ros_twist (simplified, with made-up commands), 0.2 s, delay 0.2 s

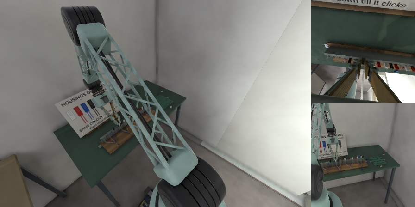R 678 -154 94, -57 -2 -82, 1 -100 2, 10. Camera 35 145 820, 49 -58 -65, -76 -64 0

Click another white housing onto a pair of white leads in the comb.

twist: {linear: {x: 0.001, y: 0.001, z: 0.002}, angular: {x: 0.00, y: 0.00, z: 0.00}}
gripper: {position: 0.025}
